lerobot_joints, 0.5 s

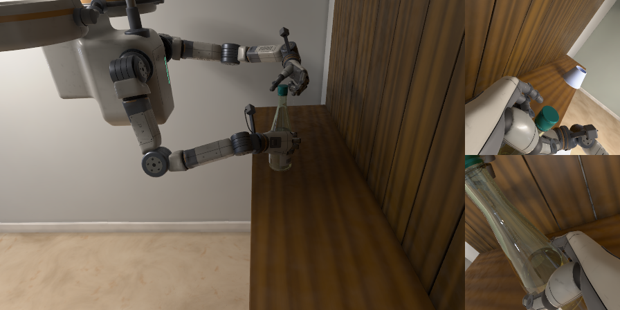R joints 8 16 -3 97 66 -50 23, 504 -78 114, 13 90 -42, 99 -14 1, 64, tips 17 5 125, 21 82 125, 4 85 125, -13 86 122, -27 84 109. L joints 76 16 -68 54 132 -61 4, 506 -92 286, -58 -70 -42, -77 64 0, 44, tips 15 -6 125, 15 -87 126, 6 -44 74, -10 -40 66, -22 -39 59. Torso joints 876. Camera 427 -1026 599, -9 86 -50, 100 7 -7
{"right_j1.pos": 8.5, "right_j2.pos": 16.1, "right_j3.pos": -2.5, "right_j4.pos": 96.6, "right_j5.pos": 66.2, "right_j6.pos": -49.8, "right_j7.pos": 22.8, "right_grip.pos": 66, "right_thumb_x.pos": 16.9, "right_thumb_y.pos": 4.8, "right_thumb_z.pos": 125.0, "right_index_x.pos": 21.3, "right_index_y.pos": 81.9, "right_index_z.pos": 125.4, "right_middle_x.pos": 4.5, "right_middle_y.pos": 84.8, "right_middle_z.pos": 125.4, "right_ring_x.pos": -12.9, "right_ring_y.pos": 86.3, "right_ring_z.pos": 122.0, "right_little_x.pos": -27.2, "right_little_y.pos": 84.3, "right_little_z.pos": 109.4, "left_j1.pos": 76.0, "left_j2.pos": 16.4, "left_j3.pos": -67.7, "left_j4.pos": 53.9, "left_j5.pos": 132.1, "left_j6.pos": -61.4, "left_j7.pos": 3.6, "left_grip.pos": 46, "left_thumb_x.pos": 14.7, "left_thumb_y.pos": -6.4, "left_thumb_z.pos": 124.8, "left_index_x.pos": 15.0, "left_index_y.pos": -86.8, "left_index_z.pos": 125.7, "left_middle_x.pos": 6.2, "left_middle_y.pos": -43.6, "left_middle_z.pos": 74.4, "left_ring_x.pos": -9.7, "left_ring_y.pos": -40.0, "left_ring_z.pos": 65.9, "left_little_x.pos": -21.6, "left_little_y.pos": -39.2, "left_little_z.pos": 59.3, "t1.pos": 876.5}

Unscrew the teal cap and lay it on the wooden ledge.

{"right_j1.pos": 8.6, "right_j2.pos": 16.1, "right_j3.pos": -2.5, "right_j4.pos": 96.1, "right_j5.pos": 66.5, "right_j6.pos": -49.9, "right_j7.pos": 22.6, "right_grip.pos": 51, "right_thumb_x.pos": 16.8, "right_thumb_y.pos": 54.7, "right_thumb_z.pos": 116.0, "right_index_x.pos": 19.9, "right_index_y.pos": 49.6, "right_index_z.pos": 117.5, "right_middle_x.pos": 4.8, "right_middle_y.pos": 65.9, "right_middle_z.pos": 121.0, "right_ring_x.pos": -12.1, "right_ring_y.pos": 77.0, "right_ring_z.pos": 120.7, "right_little_x.pos": -26.7, "right_little_y.pos": 81.1, "right_little_z.pos": 110.1, "left_j1.pos": 75.9, "left_j2.pos": 16.4, "left_j3.pos": -67.8, "left_j4.pos": 55.0, "left_j5.pos": 131.8, "left_j6.pos": -60.5, "left_j7.pos": 4.4, "left_grip.pos": 38, "left_thumb_x.pos": 14.7, "left_thumb_y.pos": -10.5, "left_thumb_z.pos": 124.8, "left_index_x.pos": 15.0, "left_index_y.pos": -80.7, "left_index_z.pos": 125.7, "left_middle_x.pos": 6.2, "left_middle_y.pos": -43.6, "left_middle_z.pos": 73.9, "left_ring_x.pos": -9.7, "left_ring_y.pos": -40.0, "left_ring_z.pos": 65.9, "left_little_x.pos": -20.6, "left_little_y.pos": -39.2, "left_little_z.pos": 59.5, "t1.pos": 876.4}
